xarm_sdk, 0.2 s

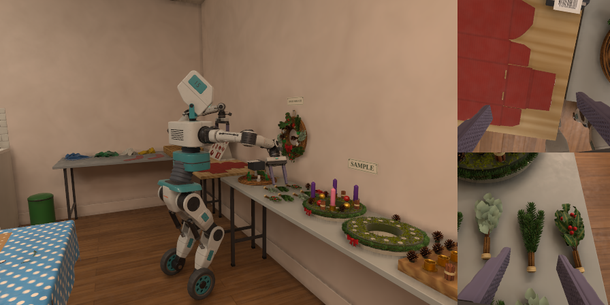R 308 -592 90, -23 -44 -87, -88 48 -1, 71. L 484 194 316, 0 0 -100, 0 -100 0, 128. Base. Camera -1055 -1729 535, 63 76 -14, 77 -64 -2
right.set_servo_cartesian([308.4, -592.2, 89.6, -179.3, -29.6, -118.8])
right.set_gripper_position(470)
left.set_servo_cartesian([483.5, 194.1, 316.5, 179.9, 0.0, 0.0])
left.set_gripper_position(850)
base.move(0.0, 0.0, 0.0)

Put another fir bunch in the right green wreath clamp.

right.set_servo_cartesian([300.0, -612.0, 74.6, -180.0, -29.9, -114.0])
left.set_servo_cartesian([483.7, 194.1, 316.4, 180.0, 0.0, 0.0])
base.move(-0.1, 0.0, 0.0)
